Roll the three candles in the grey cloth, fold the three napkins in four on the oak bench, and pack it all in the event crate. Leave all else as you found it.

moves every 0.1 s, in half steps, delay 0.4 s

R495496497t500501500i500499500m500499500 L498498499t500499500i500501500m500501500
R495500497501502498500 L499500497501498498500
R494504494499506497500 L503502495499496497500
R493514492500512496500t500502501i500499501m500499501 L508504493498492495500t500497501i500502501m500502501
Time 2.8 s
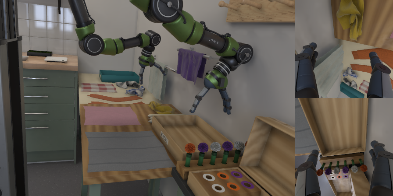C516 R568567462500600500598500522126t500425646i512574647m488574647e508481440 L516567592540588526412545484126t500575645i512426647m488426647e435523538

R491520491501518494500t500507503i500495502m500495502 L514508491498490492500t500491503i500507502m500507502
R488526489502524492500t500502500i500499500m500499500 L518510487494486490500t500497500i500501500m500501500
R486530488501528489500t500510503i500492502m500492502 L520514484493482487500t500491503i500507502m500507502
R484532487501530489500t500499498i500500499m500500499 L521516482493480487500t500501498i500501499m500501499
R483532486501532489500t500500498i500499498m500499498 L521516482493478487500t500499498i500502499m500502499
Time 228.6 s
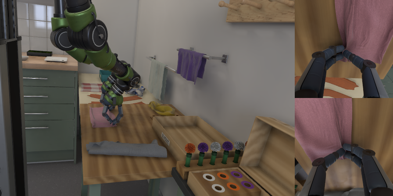C516 R470609512502600500598498522000t500495642i512506645m488506645e451508451 L458609561501600500402501478000t500506643i512492645m488493645e408519522

R502472496504500488500 L500472496502500488500
R503468495503500486500 L503466495503500486500
R504462493505500482500 L504462493505500482500
R502460492504500480500 L504460493504500480500
R502460492505500478500 L504460493504500480500
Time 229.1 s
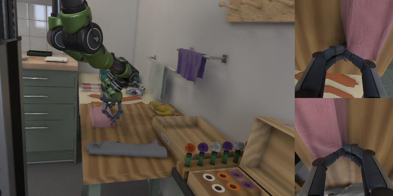C516 R470605512506600501597494522000t500495642i512506645m488506645e448511447 L458605561506600501403506478000t500506643i512493645m488493645e404519520

R504464493504500480500 L504462493504500480500
R503470495504500484500 L503470495505500482500
R503478495502500488500 L502478496505500487500
R502486496 L500486496
L501492498
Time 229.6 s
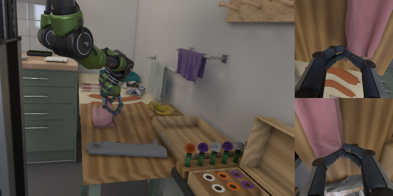C516 R471597511520598504596480521000t500495642i512506645m488506645e442515438 L460597560519598504404520478000t500506643i512492645m488493645e397518515

hold
hold
hold
hold
hold
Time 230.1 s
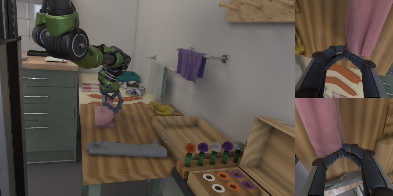C516 R472593511527596505594473521000t500495642i512506645m488506645e439516434 L460593559526596506406527479000t500506643i512492645m488493645e392517512

L496500498
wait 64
R499492497502500496500 L501490498500500496500
R502482496502500492500 L504482497502500492500
R507470495505500487500 L507470495502500488500
R511460492504500484500 L511460492502500483500
R516450491506500480500 L516448491504500480500
R522444489505500478500 L519442490505500478500
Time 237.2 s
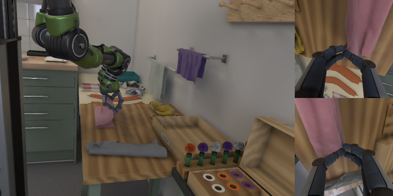C516 R472592511527596506594472521000t500495642i512506645m488506645e439516434 L461592559527596506406528479000t500506643i512492645m488493645e392517512

R525442488506500476500 L525440488506500476500
R525442486505500478500 L527442487505500478500
R528442486504500480500 L530444487504500480500
R531444485504500480500 L531444485504500480500
R534446484503500481500 L534446484503502481500
